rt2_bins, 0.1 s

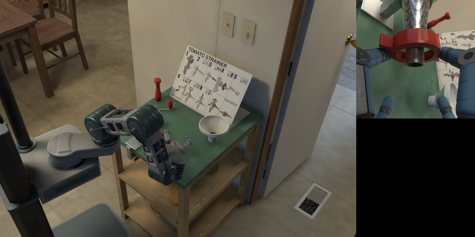R 471 -150 881, 47 77 -42, 88 -39 27, 118, tips 0 -63 157, 63 0 159, 0 74 157, -74 0 158. Base. Camera -181 -1088 2031, 45 61 -66, 81 -59 0

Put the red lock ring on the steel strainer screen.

0 125 141 129 128 128 128 91 128 128 128 128 128 128 128 128 128 128 128 128 128 128 128
